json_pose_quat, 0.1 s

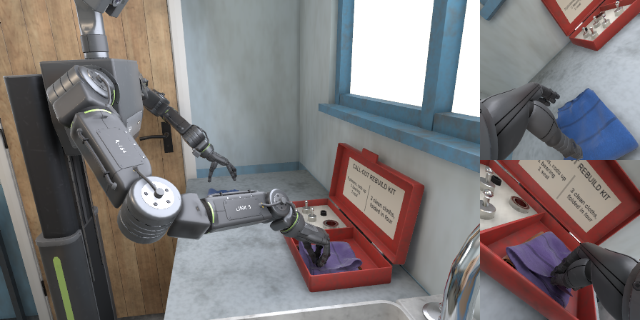R 587 -240 33, 13 -1 -99, 99 1 13, 0, tips 13 33 106, 19 41 105, 3 39 106, -11 38 102, -23 40 92. L 369 277 82, 0 0 -100, -100 -1 0, 81, tips 12 11 103, 18 -89 104, 3 -89 105, -11 -90 102, -23 -87 86. Base. Camera 348 -926 514, 8 96 -28, 99 -9 -5
{"right": {"position": [0.587, -0.240, 0.033], "rotation": [0.047, 0.701, 0.710, 0.043], "gripper": 0.000, "thumb": [0.013, 0.033, 0.106], "index": [0.019, 0.041, 0.105], "middle": [0.003, 0.039, 0.106], "ring": [-0.011, 0.038, 0.102], "little": [-0.023, 0.040, 0.092]}, "left": {"position": [0.369, 0.277, 0.082], "rotation": [0.001, 0.709, -0.705, 0.002], "gripper": 0.081, "thumb": [0.012, 0.011, 0.103], "index": [0.018, -0.089, 0.104], "middle": [0.003, -0.089, 0.105], "ring": [-0.011, -0.090, 0.102], "little": [-0.023, -0.087, 0.086]}, "base": [0.000, 0.000, 0.000]}

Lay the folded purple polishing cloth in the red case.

{"right": {"position": [0.582, -0.240, 0.032], "rotation": [0.047, 0.702, 0.710, 0.043], "thumb": [0.015, 0.054, 0.098], "index": [0.017, 0.032, 0.101], "middle": [0.004, 0.034, 0.103], "ring": [-0.011, 0.039, 0.102]}, "left": {"thumb": [0.013, 0.011, 0.103], "middle": [0.003, -0.090, 0.105], "little": [-0.023, -0.088, 0.086]}}
